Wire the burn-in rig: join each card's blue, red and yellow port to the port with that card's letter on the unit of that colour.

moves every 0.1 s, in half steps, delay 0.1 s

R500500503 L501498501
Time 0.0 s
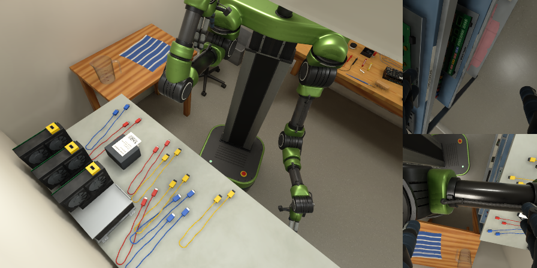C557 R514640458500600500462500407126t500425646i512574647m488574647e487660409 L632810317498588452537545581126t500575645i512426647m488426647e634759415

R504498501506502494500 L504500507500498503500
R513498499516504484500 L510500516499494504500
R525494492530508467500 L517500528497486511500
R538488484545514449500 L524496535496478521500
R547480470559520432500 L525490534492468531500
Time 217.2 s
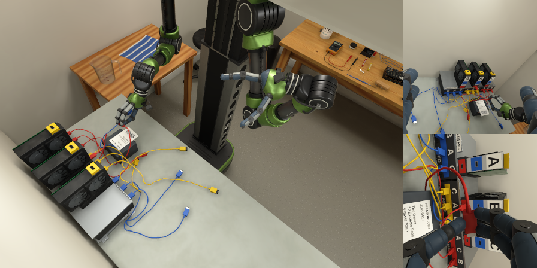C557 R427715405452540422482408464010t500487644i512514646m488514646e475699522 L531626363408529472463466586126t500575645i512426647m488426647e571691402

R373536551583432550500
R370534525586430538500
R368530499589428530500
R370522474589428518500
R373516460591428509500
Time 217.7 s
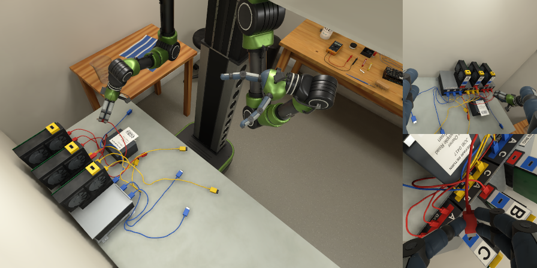C557 R403722413469566431535440427010t500487644i512514646m488514646e470699509 L531626363408529472463466586126t500575645i512426647m488426647e571691402

R383510453591430494500
R393510455589434484500
R414516462578446482500
R435528472561458482500
R460544483538474487500
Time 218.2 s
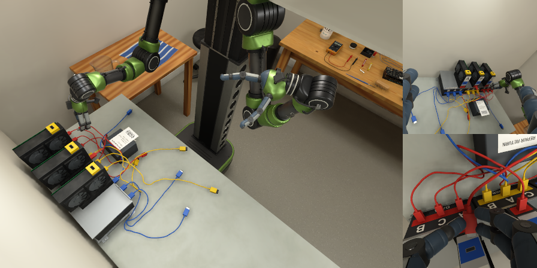C557 R381727404497597475570484430010t500487644i512514646m488514646e443686473 L531626363409529472463466586126t500575645i512426647m488426647e571691402

R477556492521486493500
R490554499
R496544501
R497528503
hold
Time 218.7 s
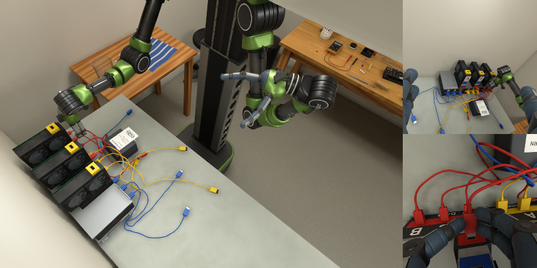C557 R377737403503599488575490435010t500487644i512514646m488514646e440682468 L531626363408529472463466586126t500575645i512426647m488426647e571691402

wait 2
R500500503
hold
Rt500527485i500471485
R496498499499498501500
R492496492496496501500
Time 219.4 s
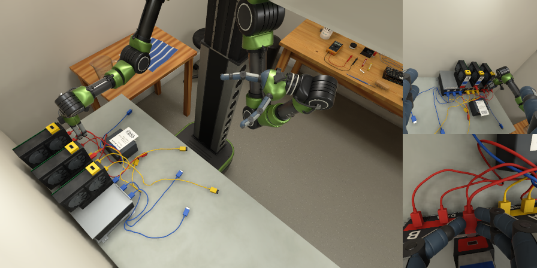C557 R377738402503599488575490435010t500487644i512514646m488514646e440682468 L531626363408529472463466586126t500575645i512426647m488426647e571691402

R487496487
R487498487
R489502492
R490506493
R489506494
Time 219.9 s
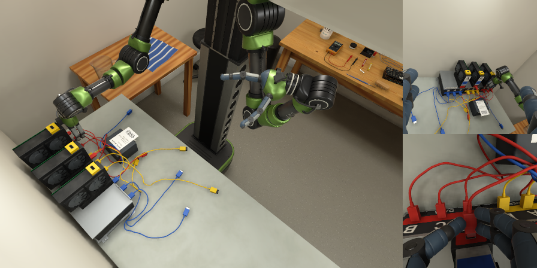C557 R375738400502599486576489436010t500487644i512514646m488514646e438681467 L531626363408529472463466586126t500575645i512426647m488426647e571691402

R487502490
R480498483499500501500
R473498473497500503500
R473496473
R477496480t500529482i500473487m500474487
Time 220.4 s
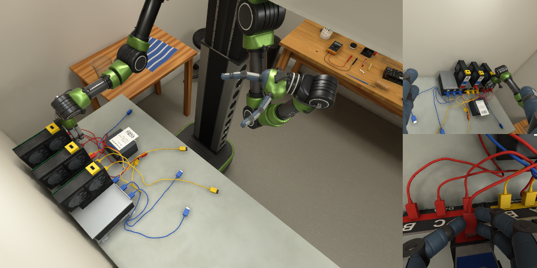C557 R374739399503599486576489436010t500487644i512514646m488514646e436679464 L532626363408529472463466586126t500575645i512426647m488426647e571691402

R487496493
R500498506499500501500
R503498508
R501498507500500500500
hold
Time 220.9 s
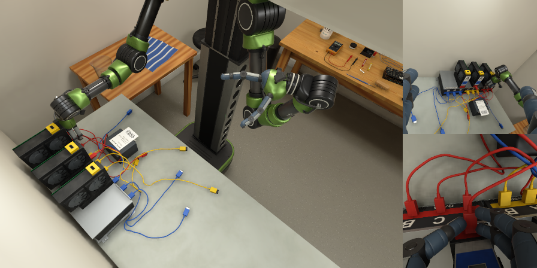C557 R373738398502599486576489436010t500487643i512515646m488514646e436679464 L531626363408529472463466586126t500575645i512426647m488426647e571691402

hold
R501498504
hold
Rt500523488i500478491m500480491
Rt500508497i500492498m500493498
Rt500499500i500501500m500501500
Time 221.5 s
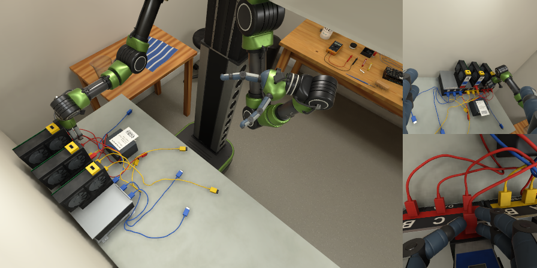C557 R373738398502599486576489436010t500487643i512515647m488514646e437679465 L531626363408529472463466586126t500575645i512426647m488426647e571691402

Rt500498500i500502500m500502500
Rt500497500i500503500m500503500
hold
Ri500502499m500502499
Ri500501499
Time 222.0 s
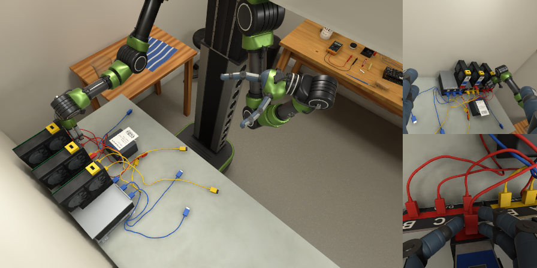C557 R373738399502599486576489436018t500483644i512519647m488518647e437679465 L531626363408529472463466586126t500575645i512426647m488426647e571691402

Rm500501500
Ri500501500m500502500
R500496503t500498501
R503490506t500497501
R507480510t500495501i500502500m500502500
R517464523497502500500
R528452537493508501500
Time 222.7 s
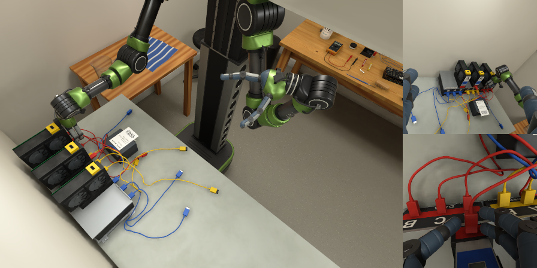C557 R374737399502599486576489436024t500479645i512521646m488521646e437680465 L531626363408529472463466586126t500575645i512426647m488426647e571691402

R538454552479522501500
R548464565463538503500t500499500
R552478575448556501500
R554490579439572499500
R555500581436582493500
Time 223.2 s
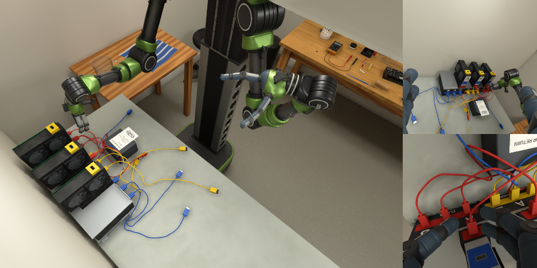C557 R382730410494593464558474423027t500477645i512522646m488521646e449692483 L531626363408529473463466586126t500575645i512426647m488426647e571691402

R555506581439590487500
R558512581443594480500
R558516581449598475500
R559520579455600469500
R559522579460600466500
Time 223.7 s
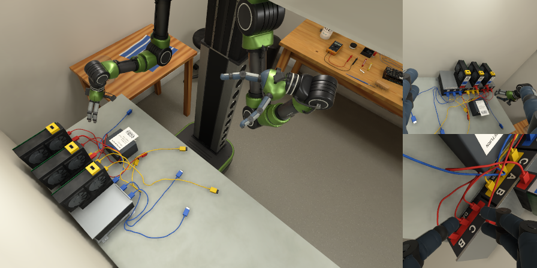C557 R392732424473577442503440420027t500477645i512522646m488521646e465699504 L531626363408529473463466586126t500575645i512426647m488426647e571691402

R559524579466600460500
R559526576472602458500
R558530575479602453500
R559532574484602450500
R557534571490600448500
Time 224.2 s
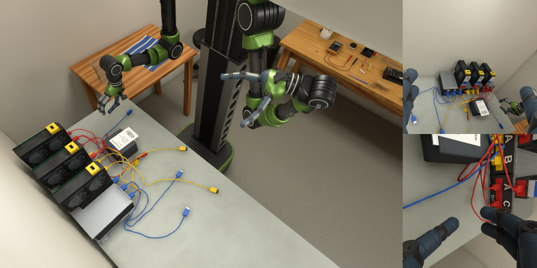C557 R402736436458575449446434447027t500477645i512522646m488521646e475699515 L531626363408529472463466586126t500575645i512426647m488426647e571691402

R555536569494600446500
R552542566501598445500
R548546562507598442500
R544552555513596439500
R540556548518592436500
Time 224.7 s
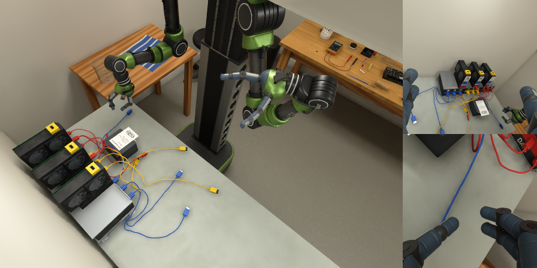C557 R412744449462589475408460497027t500477645i512522646m488521646e481699520 L531626363408529472463466586126t500575645i512426647m488426647e571691402

R534558540524586436500
R528556534525580438500
R521546527524564448500
R514534520518546459500
R510520513511528475500
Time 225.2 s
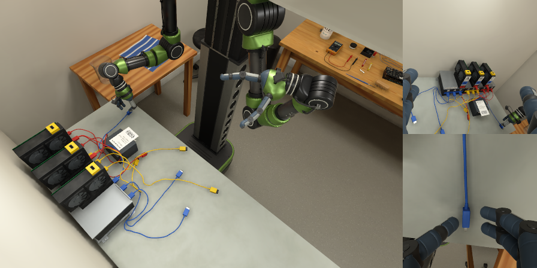C557 R419755456494600502410494544027t500477645i512522646m488521646e476699515 L531626363408529472463466586126t500575645i512426647m488426647e571691402

hold
hold
R500500503
hold
hold
hold
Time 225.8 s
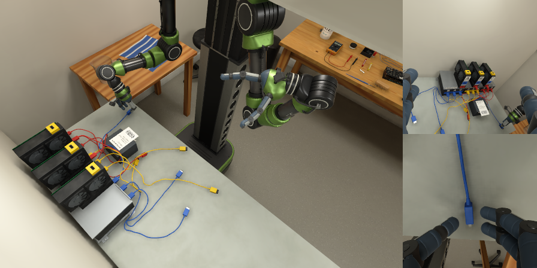C557 R420757457502600506414499551027t500477645i512522646m488521646e474699513 L531626363408529472463466586126t500575645i512426647m488426647e571691402

R503500500504500510500t500503500i500496500m500497500
R507502499508500517500t500504500i500495500m500496500
R511502497513500527500
R513504496517502531500
R513504493517502534500t500512496i500490497m500490497
R513506493518502535500t500503499i500497499m500498499
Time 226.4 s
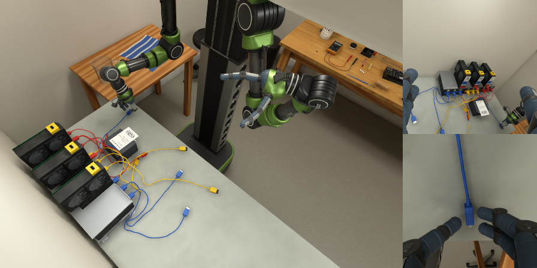C557 R420757457492599511415487551019t500481645i512517646m488518646e476699515 L531626363408529472463466586126t500575645i512426647m488426647e571691402

R513504493518502535500t500512496i500490497m500491497
R511506494518502535500t500495503i500504502m500504502
R511510497516502530500i500505502
R508514497511502523500m500505502
R506520500506500514500t500497501
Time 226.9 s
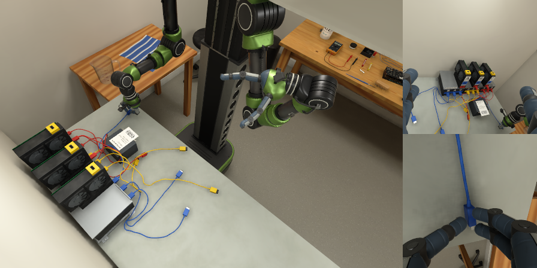C557 R422758456470592524422462549011t500486645i512513646m488514646e478699520 L531626363408529472463466586126t500575645i512426647m488426647e571691402

R501522501
R494518506
R489510508
R486506511499500499500
R484504513499500496500
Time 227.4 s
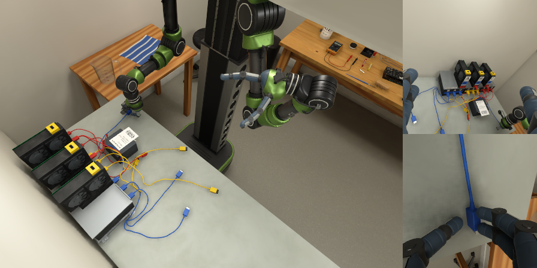C557 R422761456464590526424456548017t500483646i512517647m488517646e478699520 L531626363408529472463466586126t500575645i512426647m488426647e571690402

R486504511497500494500i500499500
R489504511497500492500
R490504510496502490500
R492502508494502489500
R492502508490500484500i500498500
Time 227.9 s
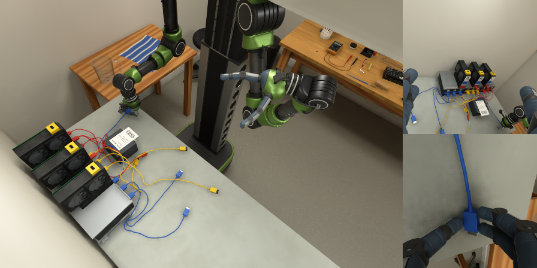C557 R420762457467591525423459549018t500483646i512518647m488517646e478699520 L531626363408529472463466586126t500575645i512426647m488426647e571691402

R490502510489500480500m500498500
R489502508487500476500t500499500i500498499
R487502510487502473500
R487504510484502470500i500497499
R487506510483500469500
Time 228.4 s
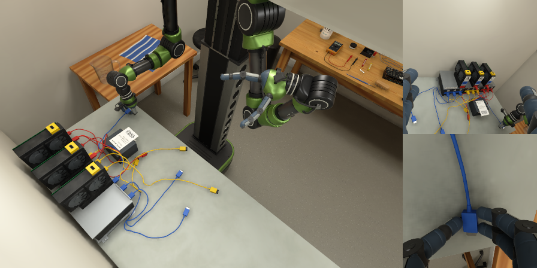C557 R418762458479596519419472552018t500482646i512517647m488517647e477699517 L531626363408529472463466586126t500575645i512426647m488426647e571691402

R489508508483500469500
R493510507486500472500
R494512506487500476500t500501500
R496512504490500479500
hold
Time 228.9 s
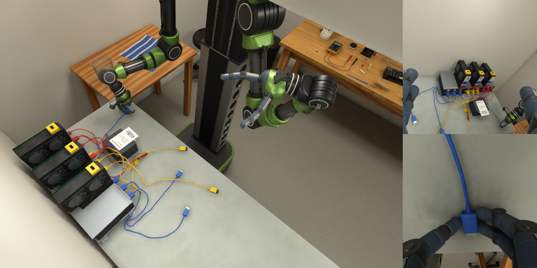C557 R417763459497600509416493554018t500482645i512516647m488517647e473699513 L531626363408529472463466586126t500575645i512426647m488426647e571691402

R499510504t500505498i500495498m500494498
Rt500518492i500485495m500484494
Rt500530484i500476490m500475489
Rt500533481i500473488m500473487
R503506503i500474488m500473486
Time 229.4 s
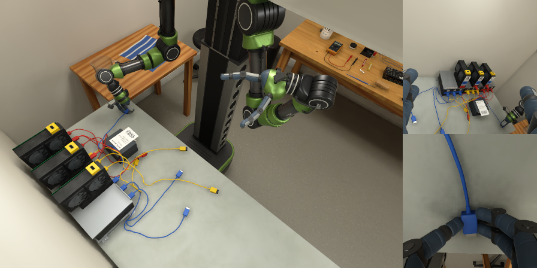C557 R416764459503600507416499554014t500484644i512515645m488515646e472699512 L531626363408529472463466586126t500575645i512426647m488426647e571691402

R503500503t500531482
R503490503t500530482
R503478503
R500466503499502499500
R500458503496502501500
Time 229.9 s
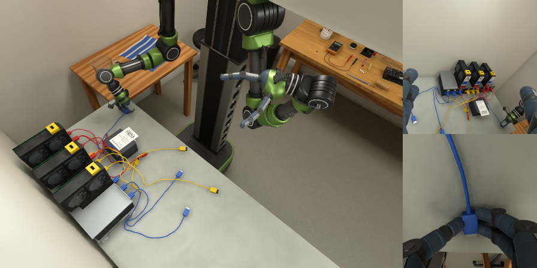C557 R417763459503600507416499554013t500485643i512515646m488515646e472699512 L531626363408529472463466586126t500575645i512426647m488426647e571691402

R500458503496504504500
R501468504
hold
hold
hold
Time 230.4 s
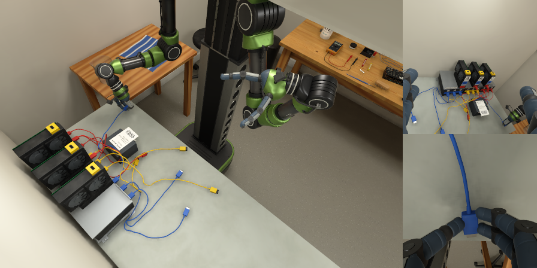C557 R417756459502600505417499555013t500485643i512516646m488515646e474699513 L531626363408529472463466586126t500575645i512426647m488426647e571691402

hold
Rt500529484i500473487m500472486
hold
hold
R500500500
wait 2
R501500501
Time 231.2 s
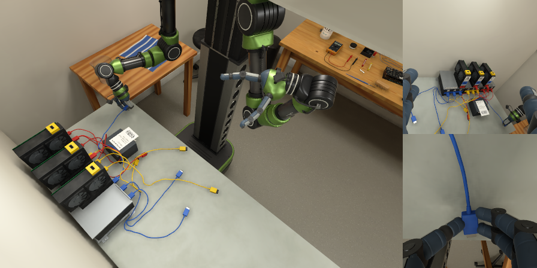C557 R417756459502600505417499555013t500485643i512515646m488515646e474699513 L531626363408529472463466586126t500575645i512426647m488426647e571691402

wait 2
R500492500496492507500
R499482499492482517500
R496464493486462534500
R493448490480444548500
R490434484479428558500
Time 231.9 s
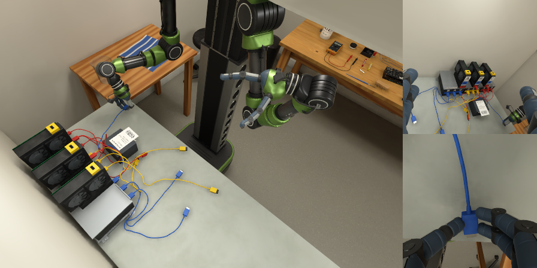C557 R416754458495600502413494549013t500485643i512515646m488515646e476699514 L531626363408529472463466586126t500575645i512426647m488426647e571691402

R489428480479418564500
R484426473482412564500
R479426467486408562500
R473428459490404561500
R470432453497402559500
